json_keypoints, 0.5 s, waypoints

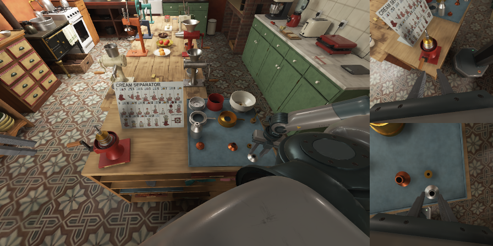R 219 -565 902, 0 0 -100, -77 -64 0, 42. L 649 315 1132, 4 -50 -87, -100 -8 0, 36. Base. Head -32 50. Camera 119 -41 1601, 54 -33 -77, -53 -85 0
{"right": {"points": [219.4, -564.7, 1021.9, 242.9, -544.7, 901.8, 195.1, -584.5, 902.0]}, "left": {"points": [644.1, 374.6, 1235.6, 621.2, 312.3, 1131.8, 676.7, 317.0, 1131.7]}, "base": [0.0, 0.0, 0.000], "head": [-0.554, 0.881]}

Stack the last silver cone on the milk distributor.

{"right": {"points": [219.0, -565.3, 995.0, 242.6, -545.4, 874.9, 194.8, -585.2, 875.0]}, "left": {"points": [643.9, 374.8, 1235.6, 621.0, 312.4, 1131.9, 676.6, 317.0, 1131.8]}, "head": [-0.553, 0.880]}
